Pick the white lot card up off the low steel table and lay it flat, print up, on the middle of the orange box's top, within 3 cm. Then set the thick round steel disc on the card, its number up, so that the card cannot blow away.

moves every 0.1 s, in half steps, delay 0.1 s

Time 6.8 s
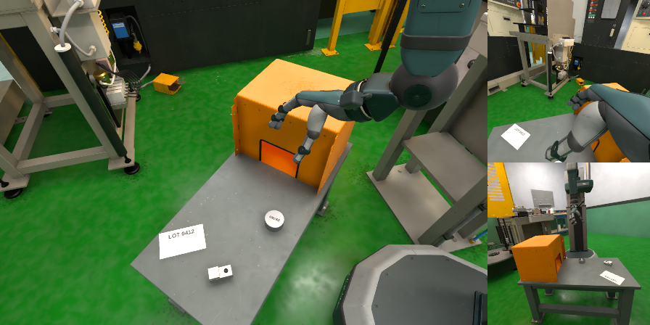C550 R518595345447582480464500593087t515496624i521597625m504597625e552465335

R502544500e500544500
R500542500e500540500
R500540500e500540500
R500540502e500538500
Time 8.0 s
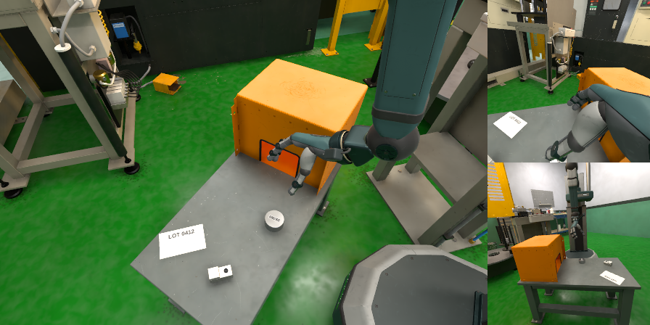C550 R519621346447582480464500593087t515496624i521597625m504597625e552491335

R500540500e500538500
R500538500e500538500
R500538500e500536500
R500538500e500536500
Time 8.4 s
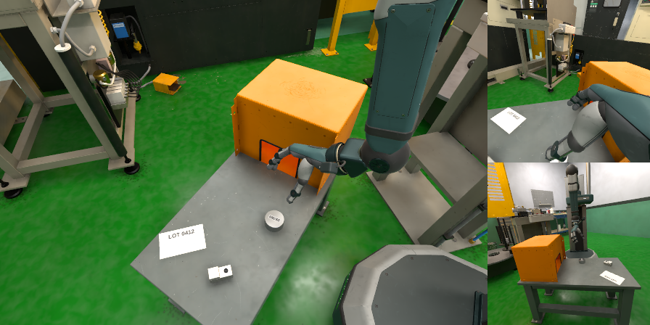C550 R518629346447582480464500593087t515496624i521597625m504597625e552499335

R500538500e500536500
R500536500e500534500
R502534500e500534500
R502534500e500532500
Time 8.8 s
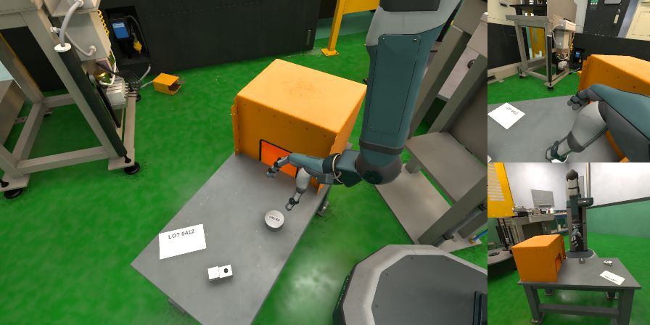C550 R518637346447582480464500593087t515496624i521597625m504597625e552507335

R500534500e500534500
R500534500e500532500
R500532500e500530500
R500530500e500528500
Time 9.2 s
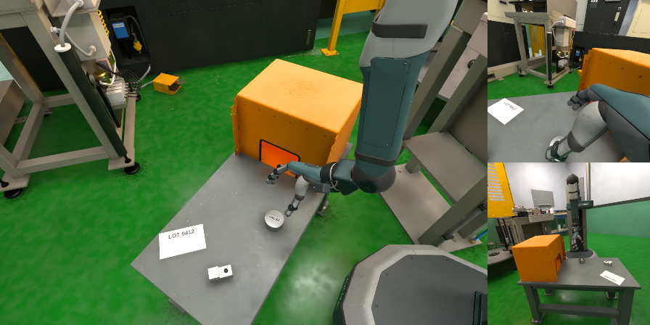C550 R519644346447582480464500593087t515496624i521597625m504597625e552515335

R500530500e500530500
R500530500e500528500
R500530500e500528500
R500528500e502526500
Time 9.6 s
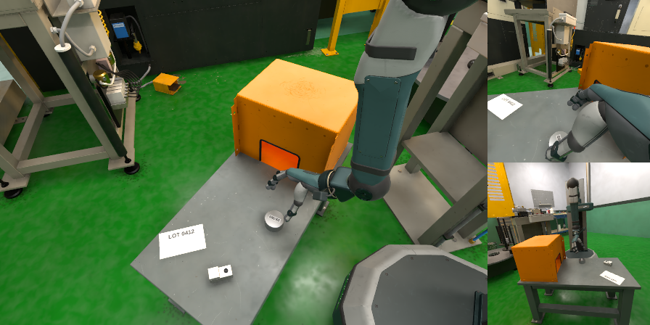C550 R519651346447582480464500593087t515496624i521597625m504597625e552521335

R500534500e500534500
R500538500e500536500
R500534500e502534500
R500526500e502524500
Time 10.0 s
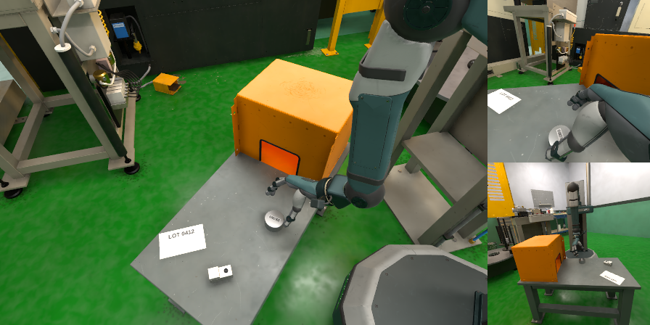C550 R519658346447582480464500593087t515496624i521597625m504597625e552528335

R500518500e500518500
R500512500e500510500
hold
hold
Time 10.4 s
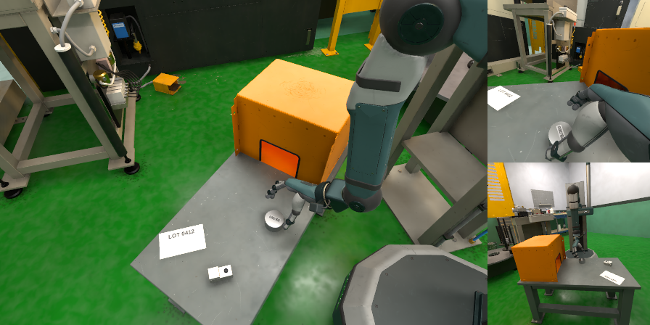C550 R519661346447582480464500593087t515496624i521597625m504597625e552532335

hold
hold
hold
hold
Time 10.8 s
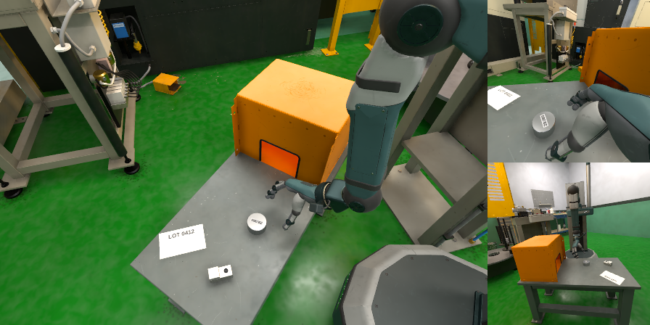C550 R519661345447582480464500593087t515496624i521597625m504597625e552532335

R484502498498498500500
R468502499498496500500
R454502498500494500500
R448502495500492500500
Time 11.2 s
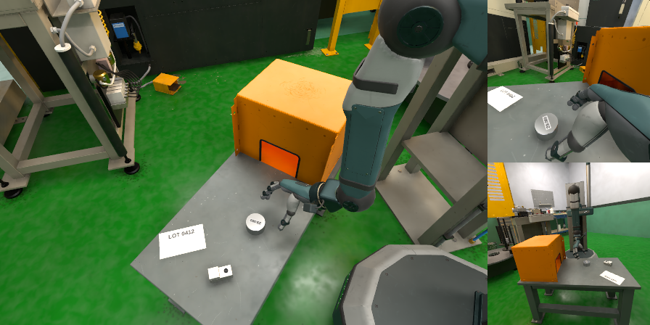C550 R514662345447582479463500593087t515496624i521597625m504597625e552532333

R454502496
R468502497500496500500
R484500498
hold
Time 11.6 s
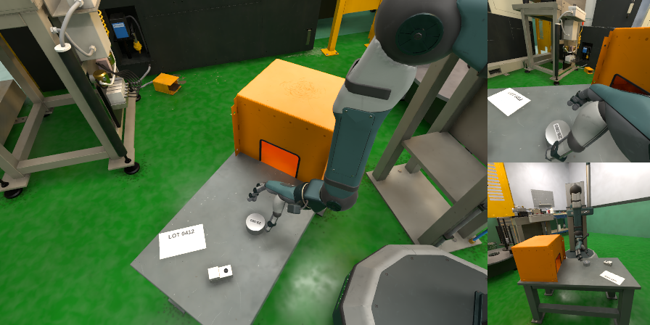C550 R506662344448582477459500591087t515496624i521597625m504597625e550533330

hold
hold
R494520497t500505500i500495500m500495500
R490538495500498500500
R490546495t500505500i500495500m500495500
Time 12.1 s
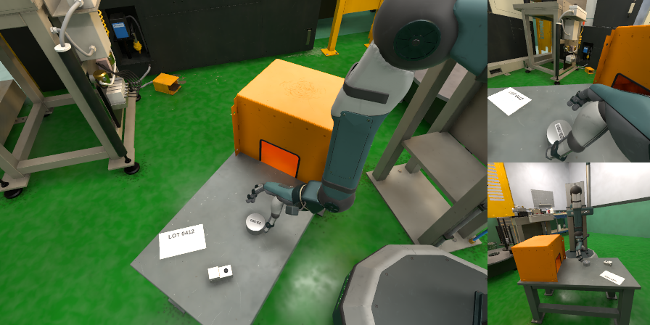C550 R505665344448582476459500591081t515499624i521594625m504595625e550534330

R494544497t500505500i500495500m500495500
R498540500t500505500i500495500m500495500
R500534500t500505500i500495500m500495500
R502518500t500505500i500495500m500495500
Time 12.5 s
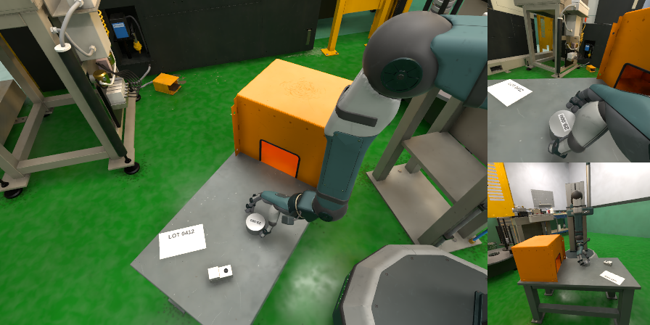C550 R504674343448582476458500591069t515505624i521588625m504589625e549543329

R500506500t500504500i500495500m500495500
Rt500504500i500495500m500495500
Rt500504500i500495500m500495500
Rt500504500i500495500m499495500
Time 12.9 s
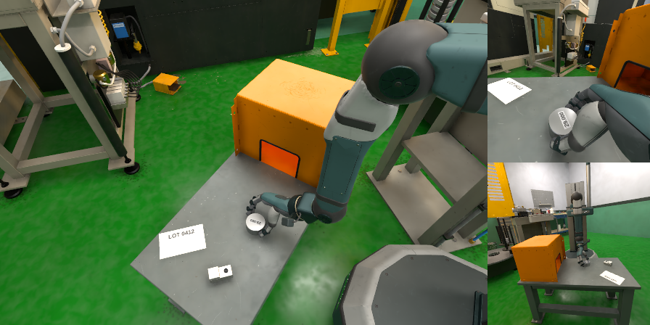C550 R504675344448582476458500591059t515510624i521582625m505584625e549546329

Rt500499500i500495500m499495500
Ri500495500m499495500
Ri500495500m500495500
Ri501500500m500495500
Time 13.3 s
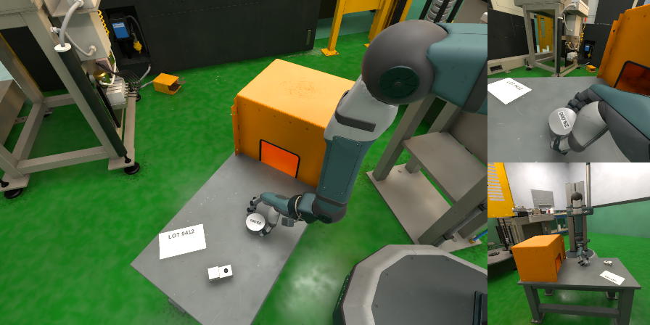C550 R504675344448582476458500591055t515509624i521577625m504580625e549546329

Ri500501500m500495500
Rm500495500
Rm500495500
Rt500508500i500495500m500498500
Rt501523497i500486497m500494498
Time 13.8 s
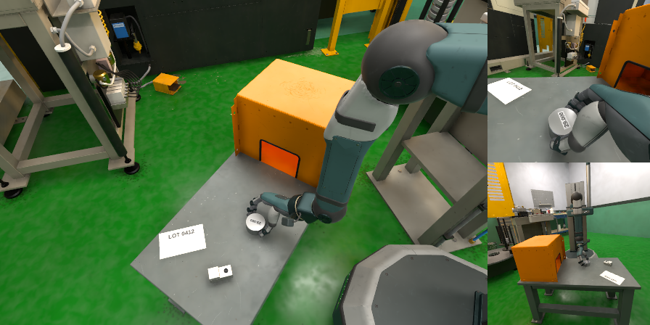C550 R504675344448582476458500591053t515509624i521577626m505576625e550546329

Rt502535493i499478495m500489497
Rt502537491i499477494m500488496
Rt503538490i499475493m500486496
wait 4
R500476500
R501454508
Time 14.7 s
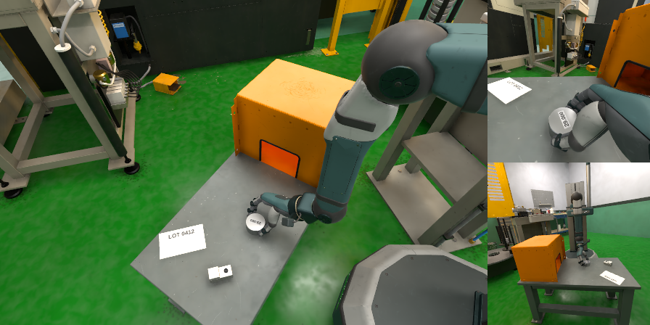C550 R504675344448582476458500591048t516513624i521575625m505575625e549546329

R500450544500508500500
R507466577500516500500
R508494585500516500500
R507516569500512500500
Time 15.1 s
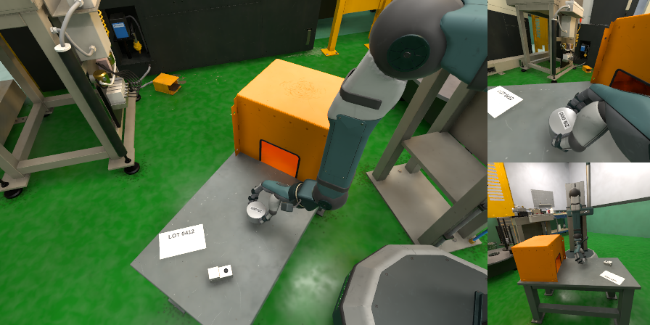C550 R505668352448582479463501593048t514513624i521575625m504575625e552538334

R504530541500508500500
R502528516
R504522504
R502514502
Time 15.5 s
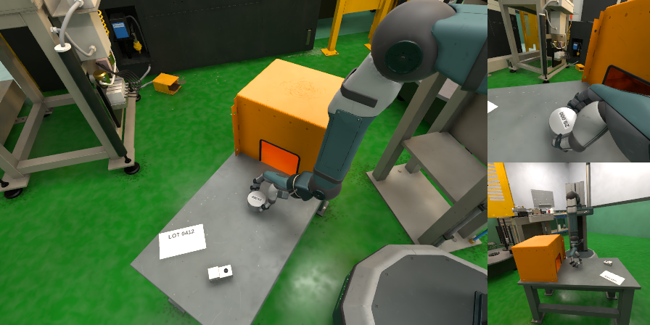C550 R505673361446582482469501595048t514513624i521575625m504575625e555544338

R500506502
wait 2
R502504498t502520497i500487497m500493498
Rt499500500i500499500m500499500
Rt500498500i500502500m500502500
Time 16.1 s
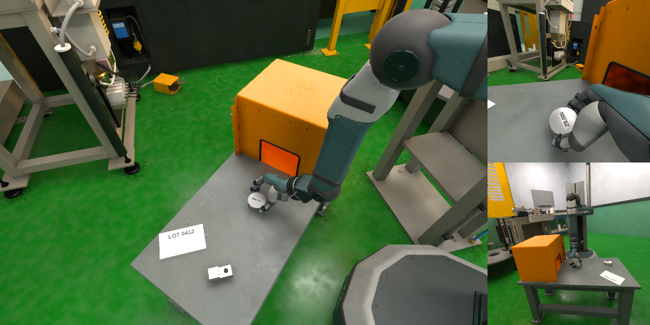C550 R505675362446582482469500595048t515513624i521575625m504576625e555546338

Rt500496500i500504500m500504500
Rt500492499i500510500m500511500
Rt500485499i500518500m500520501
R500502500t500490500i500514500m499523500
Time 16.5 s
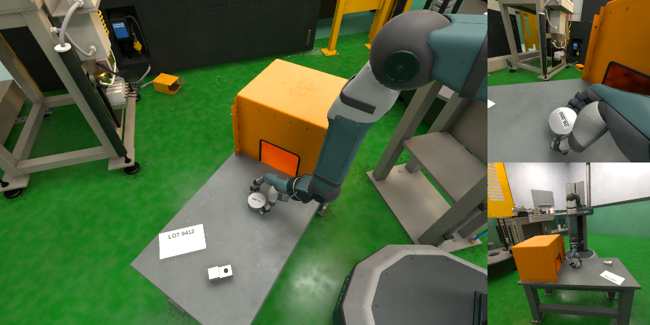C550 R505675362446582482469500595058t515508624i521581625m505579624e555547338

Rt500496500m499520499
Ri500501500m499513499
Rm499507499
Rm499502500
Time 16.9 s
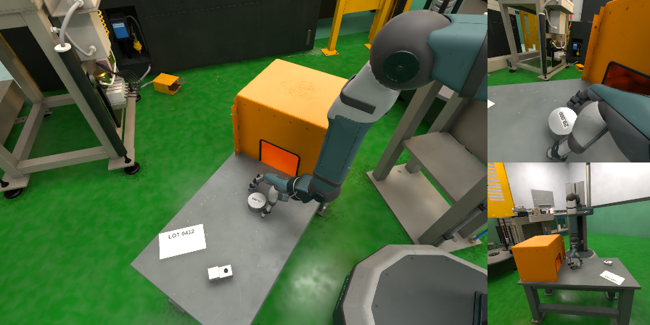C550 R505675362446582482469500595085t515498624i521594626m505603624e555547338

Rm498499501
R500490498m498496501
R500470498m498495501
R498446500m500493501
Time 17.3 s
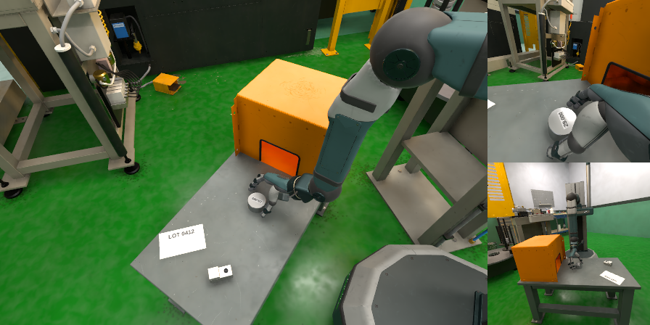C550 R506674362446582482469500595085t515499624i521594626m503602625e555546338

R498426500m501494501
R498428500m501495500
R498442500
R498466498
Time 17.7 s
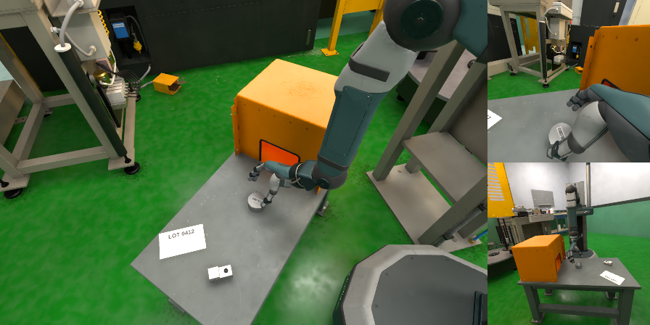C550 R505660362446582482469500595081t515499624i521594626m504595625e555532338

R498486498
hold
hold
Rt511492500i500493500m500492500
Rt515489499i500481500m500485500
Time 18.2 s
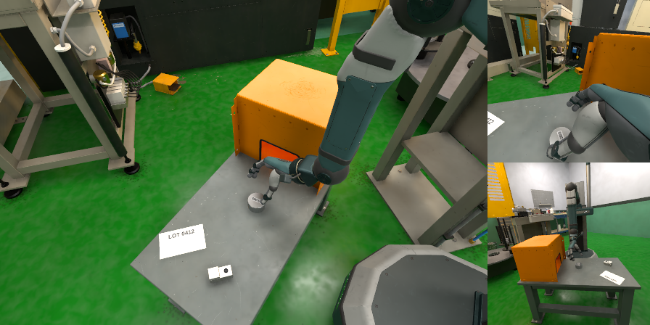C550 R505657362446582482469501595081t515499624i521594626m504594625e555528338

Rt515490498i502489502m499491503
Rt515494497i502486500m500487500
Rt515497497i501486499m500487499
Rt515499497i499484498m500485498
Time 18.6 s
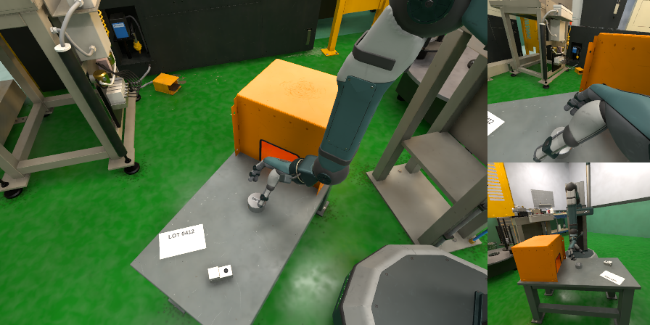C550 R505657361446582482469501595078t532487622i523579627m503581627e555528338

Rt516500496i499487498m500487498
Rt516501495i499488498m501487498
Rt516501495i499488498m501487497
Rt514501494i499488497m501487496
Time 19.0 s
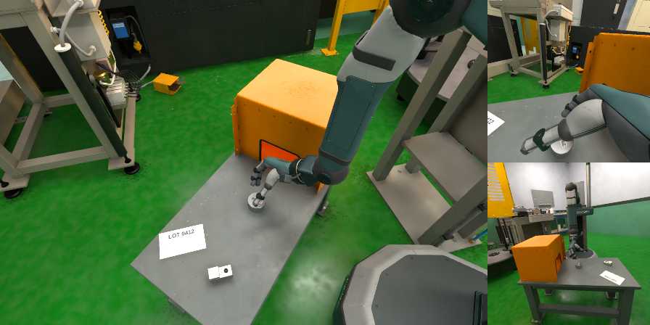C550 R505657361446582482469501595060t553486618i522560624m504563624e555528338

Rt513502494i499491497m500490496
Rt513502494i499495498m500494498
R498498500502498500500t510502494
R489498493506494501500t511502494
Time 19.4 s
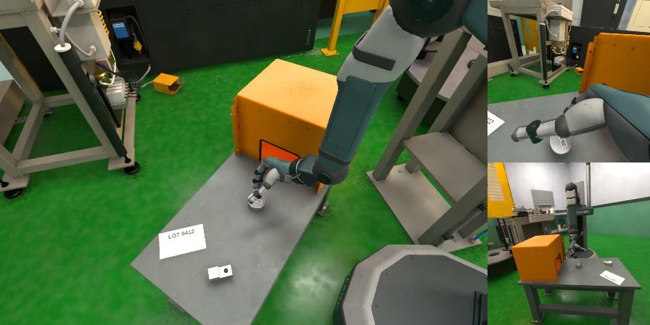C550 R505657362446582482469501595046t571488610i521548621m504549620e555528338

R475498484510486499500t510503494
R462496474516480498500t508502495
R451494467520474498500t511503492
R445494463524472498500t512503490
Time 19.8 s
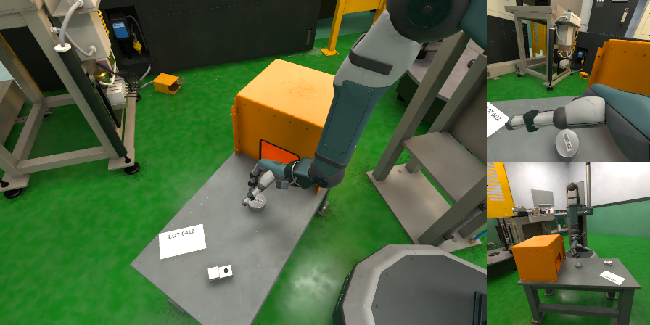C550 R501656359448584483460494592042t584491603i520547621m504548620e553529335

R444496460524470500500t512504489
R444496460526472501500t511504489
R442496458526472501500t510505489
R442494458526472501500t509505490
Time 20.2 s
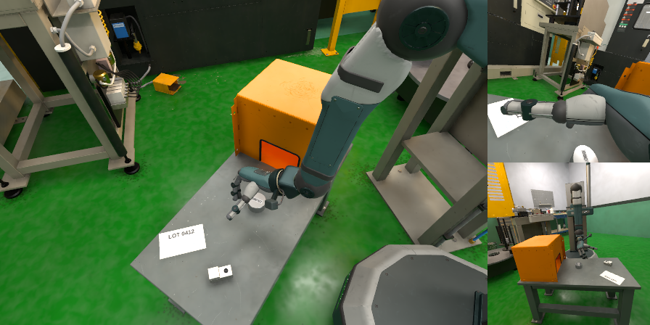C550 R489656351452587488442479579037t598496590i520547621m504548620e549531328

R442494458526472501500t508505489
R442494458528474501500t508505489
R442494456528474503500t507505489
R440494456528474503500t506504490
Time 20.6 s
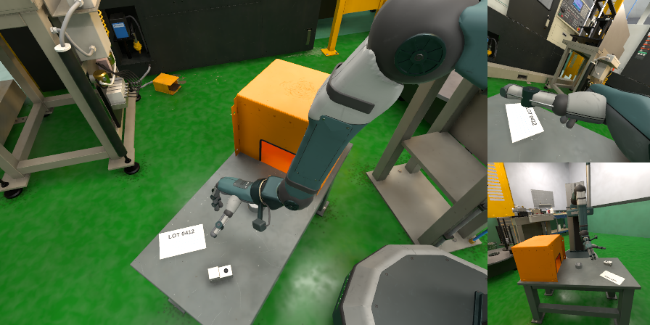C550 R477655343454589496428465560031t610502576i520547621m504548620e546534322

R440496456530474503500t506506487
R440498456530476503500t506507486
R440502456528478505500t505506487
R441528466524482504500t504505489
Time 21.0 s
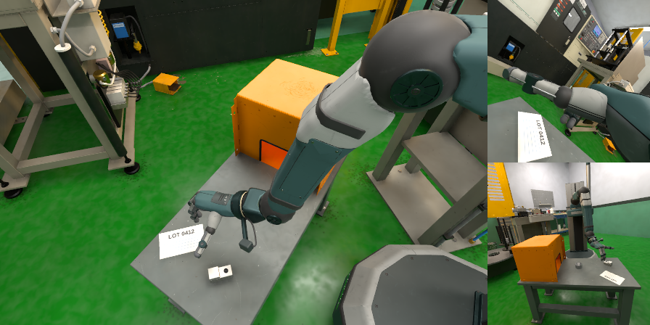C550 R464654334452587507420453536024t618510561i520547621m504548620e543539315

R446554479518488504500t503505488
R461558492508494503500t503506488
R478544498
R492524501t501502496
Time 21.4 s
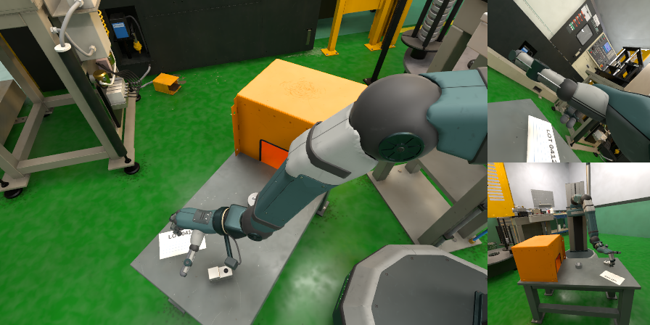C550 R453662330449585513418448522017t623517545i520547621m504548620e543554310

R498510502500500500500
hold
hold
R500522496
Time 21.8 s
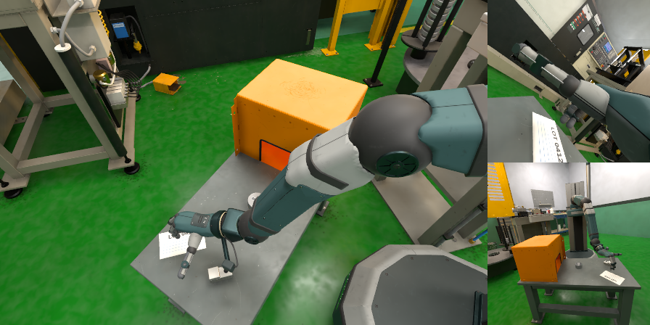C550 R452665330449585513418447522014t623519541i520547621m504548620e544558310

R499542494
R501552494
R500544496
R500534498
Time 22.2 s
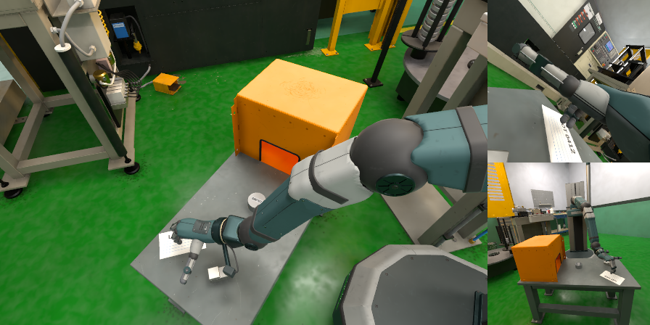C550 R452674329449585513418448522014t623519541i520547621m504548620e547567309

R500524500
R502512500
R502506500500500500500
Ri500500501
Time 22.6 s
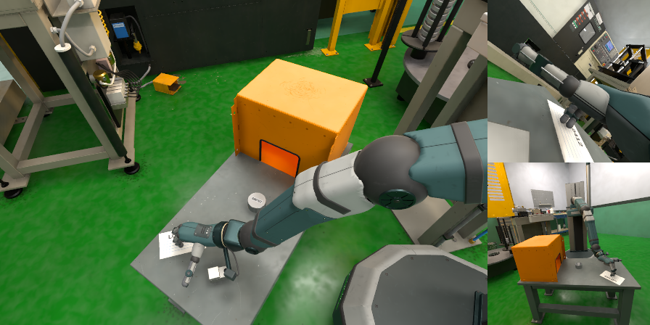C550 R452677329449585513418447522015t623519541i520547621m504548620e549574308

hold
R506506501i501500501
R530508499
R558508500500502498500
R586506500500504498500i499496497
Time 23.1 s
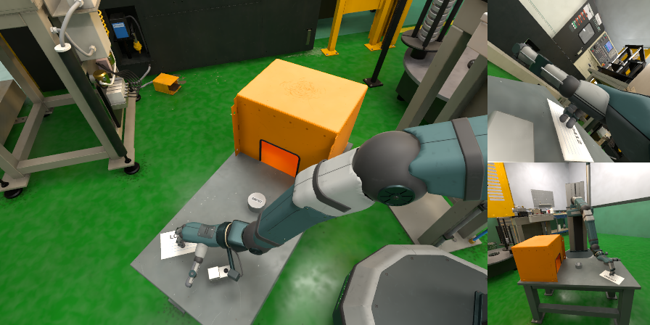C550 R455677329448585513418447522016t623519541i522550623m504548620e549572309

R602506502500504498500i498495496
R608506501500506498500i498495496
R610506501500506498500i499494496
R610506501500506498500i500495498m501499500
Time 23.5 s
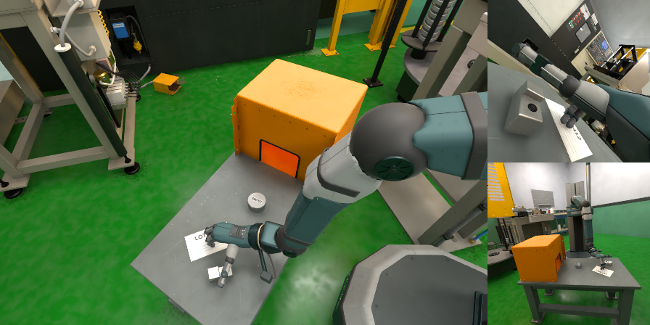C550 R476677329449585515419447525014t623519541i520546619m504548620e546563312

R610504501500506498500i501499501
R609504493500506498500
R608506482i502500502
R604506468i502502502m499500500
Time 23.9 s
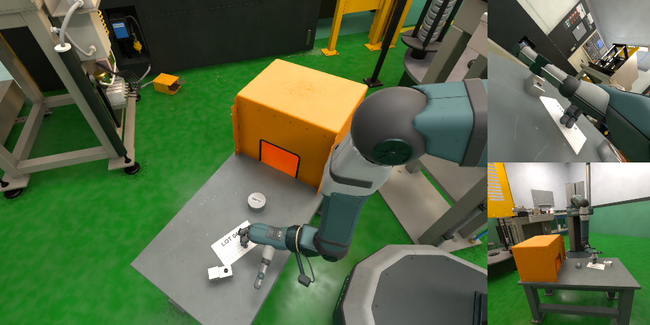C550 R499677328449585517420447528013t623519541i521545620m505548620e546560315

R597504457500498498500i501503502
R580504458500496498500i498501500
R559504468i497497497m500501500
R534504481
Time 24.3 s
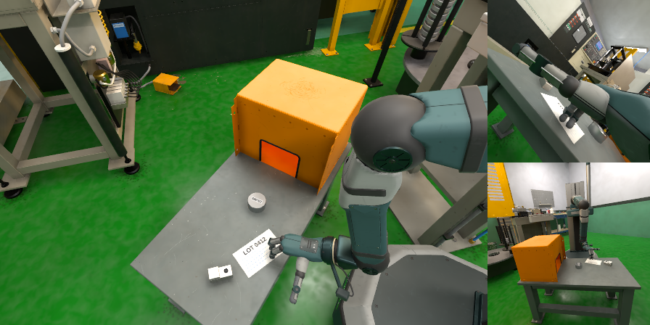C550 R517677320449585516420447526016t623519541i521550623m504548620e547562315

Ri498495496
Ri499493495
Ri500492496m500498499
R502500498i501493498
